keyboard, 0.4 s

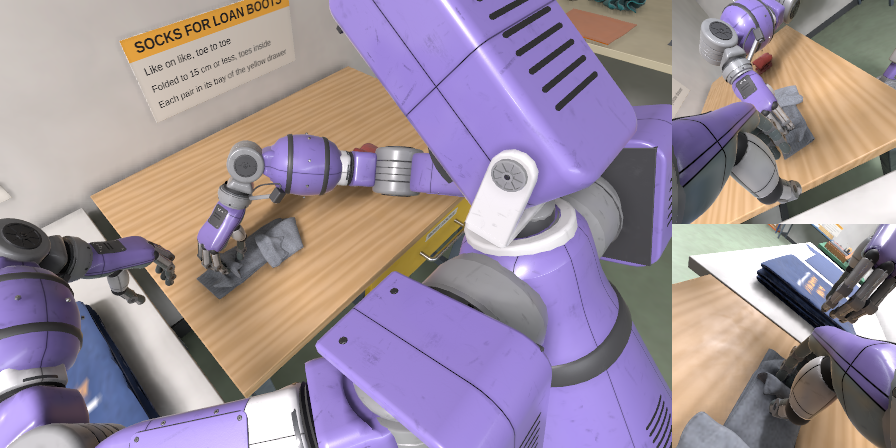R -238 625 447, 0 100 0, -66 0 -75, 24, tips 15 27 124, 21 67 126, 4 65 125, -13 67 122. L -340 550 339, 0 100 0, -67 0 -75, 38, tips 15 -20 125, 21 -73 125, 4 -73 125, -12 -74 121. Base. Camera 1477, -2 75 66, 100 3 0

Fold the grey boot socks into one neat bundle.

R> d1 r16 w2 z13 thumb 0 -6 0 index 0 4 -1 middle 0 7 0 ring 1 8 0
